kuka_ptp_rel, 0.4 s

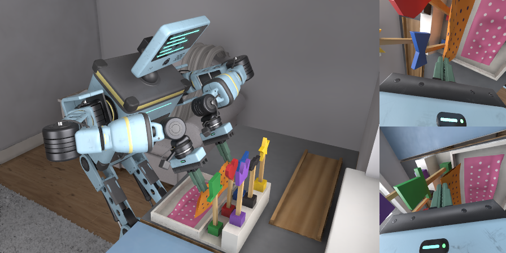R joints 141 50 -100 113 -100 69 -35, 576 -203 161, 48 13 -87, -86 -16 -49, 2. L joints 147 10 -104 102 82 -80 11, 536 -5 161, 49 6 -87, -86 -14 -50, 2. Torso joints 318. Base. Camera 1097 -894 774, -58 70 -42, 77 64 1

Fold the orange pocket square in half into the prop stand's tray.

R: PTP_REL {A1 -2.26, A2 5.05, A3 -2.58, A4 7.83, A5 -4.99, A6 -1.69, A7 3.73}
R: GRIP(5.2)
L: PTP_REL {A1 -2.37, A2 -2.68, A3 -1.61, A4 4.70, A5 -2.92, A6 0.18, A7 8.09}
L: GRIP(1.0)
SET_torso({t1 -0.8})
